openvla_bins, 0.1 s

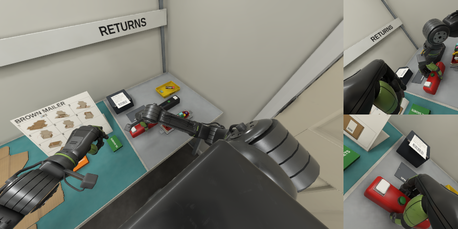R -158 64 679, -1 63 78, -63 -61 48, 43, tips 16 17 124, 20 76 125, 4 75 125, -13 74 122, -28 72 109. L -251 88 457, 6 17 98, -8 98 -16, 0, tips 21 -44 80, 17 -47 124, 6 -44 74, -10 -40 66, -22 -38 60. Base. Head -39 52. Camera 593, 0 -62 -78

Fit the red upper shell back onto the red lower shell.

128 124 124 128 128 128 76 128 128 128 128 128 128 128 128 128 128 128 128 128 128 128 128 128 128 128 128 128 0 128 128 128 128 128 128 128 128 128 128 128 128 128 128 128 128 128 128 128 128
